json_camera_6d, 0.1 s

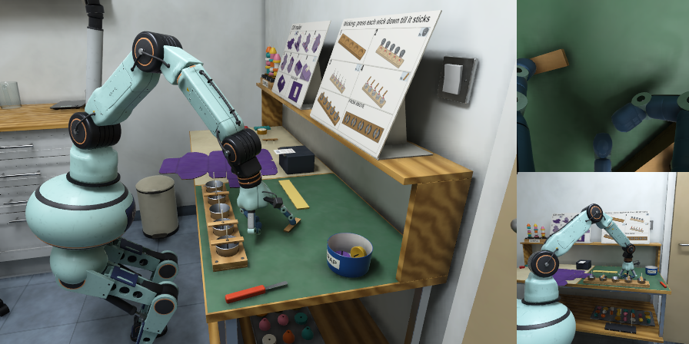R 13 160 938, 22 88 41, -95 28 -11, 65, tips 0 -84 145, 16 9 108, -17 9 109. Base. Camera 503, -1 -93 -38
{"arm": {"position": [0.013, 0.160, 0.938], "rotation": [0.213, 0.370, -0.904, -0.953, 0.283, -0.109], "gripper": 0.065, "thumb": [0.000, -0.084, 0.145], "index": [0.016, 0.009, 0.108], "middle": [-0.017, 0.009, 0.109]}, "base": [0.000, 0.000, 0.000]}

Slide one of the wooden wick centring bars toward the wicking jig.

{"arm": {"position": [0.013, 0.158, 0.937], "rotation": [0.212, 0.370, -0.905, -0.955, 0.276, -0.111], "gripper": 0.064, "thumb": [0.000, -0.081, 0.147], "index": [0.016, 0.010, 0.108], "middle": [-0.017, 0.010, 0.109]}, "base": [0.000, 0.000, 0.000]}
